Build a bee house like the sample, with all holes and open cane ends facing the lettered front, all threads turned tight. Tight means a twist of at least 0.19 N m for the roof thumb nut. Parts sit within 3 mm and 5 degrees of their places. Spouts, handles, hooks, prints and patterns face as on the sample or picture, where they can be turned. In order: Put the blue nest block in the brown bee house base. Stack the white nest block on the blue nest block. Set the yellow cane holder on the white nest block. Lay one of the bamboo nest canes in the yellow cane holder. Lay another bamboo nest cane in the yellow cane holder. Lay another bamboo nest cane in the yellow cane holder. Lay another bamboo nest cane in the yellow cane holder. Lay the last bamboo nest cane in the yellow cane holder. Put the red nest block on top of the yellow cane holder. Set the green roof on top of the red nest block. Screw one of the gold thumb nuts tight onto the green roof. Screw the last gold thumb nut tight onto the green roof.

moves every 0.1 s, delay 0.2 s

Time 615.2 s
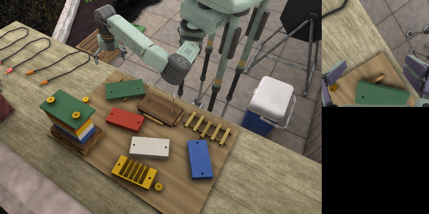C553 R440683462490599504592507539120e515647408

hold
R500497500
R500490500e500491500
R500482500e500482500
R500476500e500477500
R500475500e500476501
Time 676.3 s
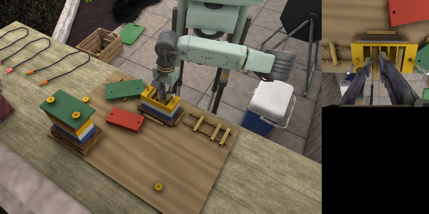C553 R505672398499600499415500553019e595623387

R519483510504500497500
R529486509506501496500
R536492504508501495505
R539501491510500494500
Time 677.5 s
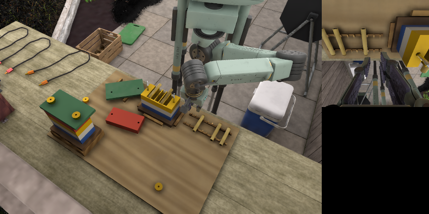C553 R536678384515595526416499554024e612631396

R506514495500500499500e501498502
Re500496502
R501502499
hold
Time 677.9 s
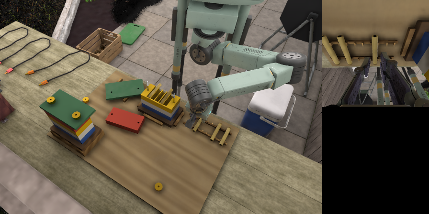C553 R541687379518594529416500554024e613634396

hold
R499503501
R499508502
R500513502
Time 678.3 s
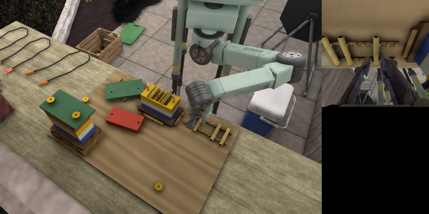C553 R541688379518594529416500554024e613633396

R501516503
R502514502
R501509502
hold
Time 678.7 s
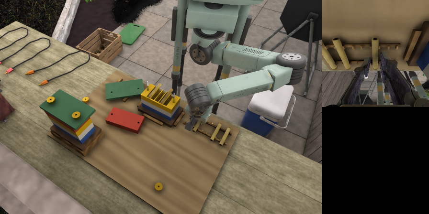C553 R541693380519594529416500554024e614635396

R500501500
hold
R500500500500499500476
R500500500
hold
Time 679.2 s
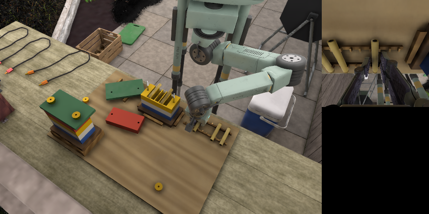C553 R541695381518594529416500554024e614637396

hold
hold
hold
hold
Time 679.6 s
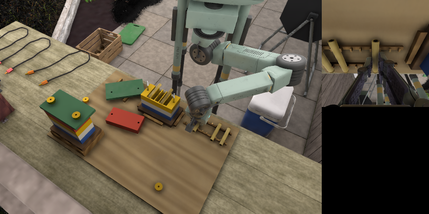C553 R541695380518594529416500554014e614637396

hold
hold
hold
hold
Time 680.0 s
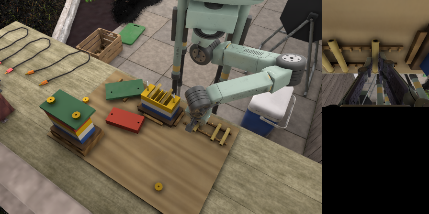C553 R541695380518594529416500553013e614637396

hold
R500496500501503501500
R500491501501507502500
R499483501501514505500e501494504
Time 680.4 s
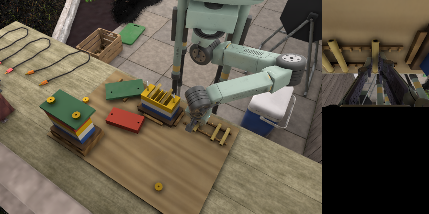C553 R541695380518594529416500554013e614637396

R498478502501521508500e502487508
R497475503501529511500e503492507
R496475505501535512500e503493507
R493476508501538512500e500494504
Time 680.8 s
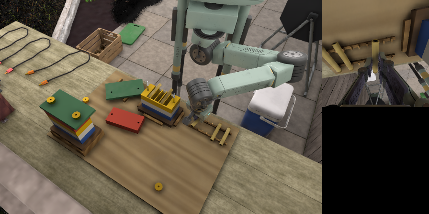C553 R541688381516595526431492572013e615634398

R489477510501538511500e498498499
R484478514501539510500e495493498
R481478518501539510500e492495494
R476477522500539510500
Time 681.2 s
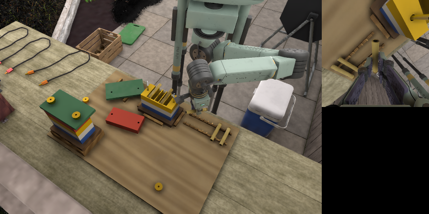C553 R537677385512597519481484597013e615632399

R473477524499539509500e484496486
R471478526499539508500e479488487
R469478527499539507500e475490482
R468480526499540507500
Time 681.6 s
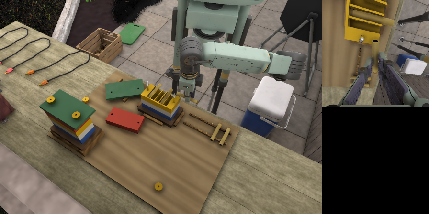C553 R527668394508599511539486591013e610630395

R470483523498539506500
R473487521498540506500
R476491517497540505500e471500483
R479497512497540504500e476497489
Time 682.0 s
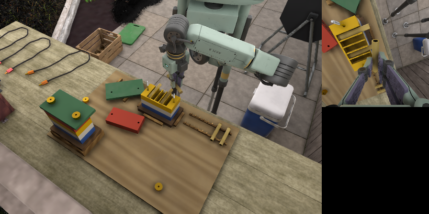C553 R514659405504600505584494554013e598628386

R481502508497540503500e477502488
R483507502497540502500e483504490
R485512498497539502500e489503494
R487514495496535502500e494504496
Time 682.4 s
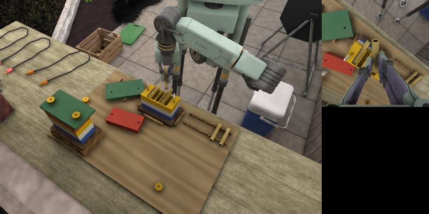C553 R505659410500600500600500498013e586628380

R489515494497530501500e493510493
R492512494498520500500e494508495
R494508495498512500500e498502498
Re501498501
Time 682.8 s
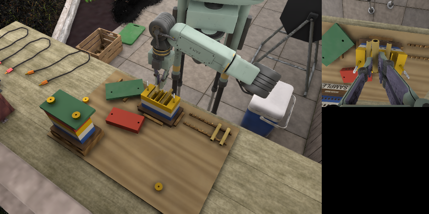C553 R500665408498600496588500452013e582630377

hold
R500500500
hold
R500501500
R500502499
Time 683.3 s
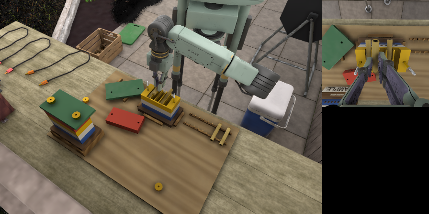C553 R499666407497600495585500447013e581631377

R500504499
R499508498
R498511498
R498511497
